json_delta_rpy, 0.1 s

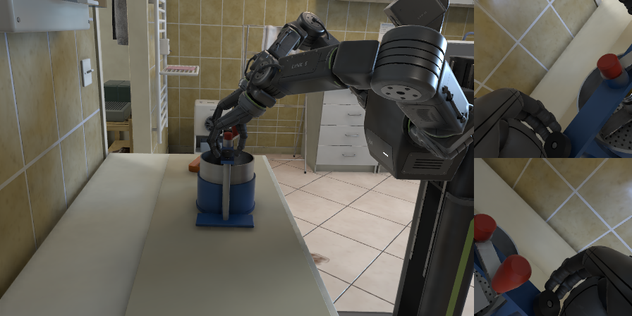R 536 -59 998, 0 -2 -100, 100 8 0, 31, tips 13 19 104, 18 62 105, 3 62 105, -11 58 102, -23 59 92. L 534 140 997, -2 0 -100, -97 23 2, 29, tips 14 -20 103, 18 -62 105, 3 -61 105, -11 -59 103, -23 -61 92. Base. Camera 538 997 1275, -3 -95 -32, -100 1 4

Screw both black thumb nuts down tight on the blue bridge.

{"right": {"position": {"x": 0.4, "y": -0.5, "z": -0.7}, "rotation": {"roll": -0.4, "pitch": 0.1, "yaw": 11.5}, "grip": 0.40}, "left": {"position": {"x": 0.2, "y": 0.3, "z": 0.2}, "rotation": {"roll": 0.3, "pitch": 0.1, "yaw": 11.7}, "grip": 0.41}}
